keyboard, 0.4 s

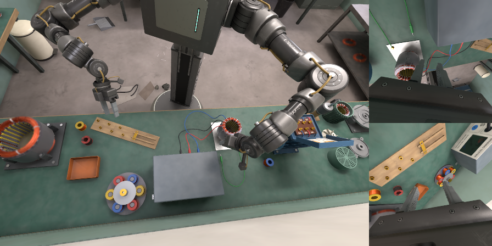R -284 728 363, 15 79 -60, 82 -44 -37, 60. L 257 726 224, -20 94 28, -95 -26 19, 31. Base. Camera 946, 8 91 41, 100 -9 0

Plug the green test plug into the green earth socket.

L> d42 f88 s32 i7 q12 l13 x4
